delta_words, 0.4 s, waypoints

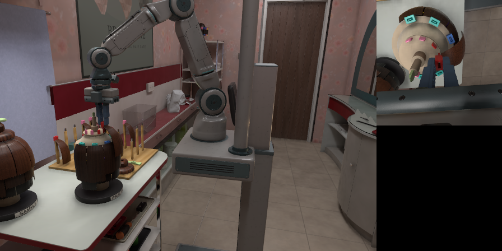R -302 263 974, 0 100 1, 97 0 -25, 12. Base. Camera 1355, 0 27 96, 100 -2 0

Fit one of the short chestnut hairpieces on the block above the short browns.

R down 13 close 5 B500500500
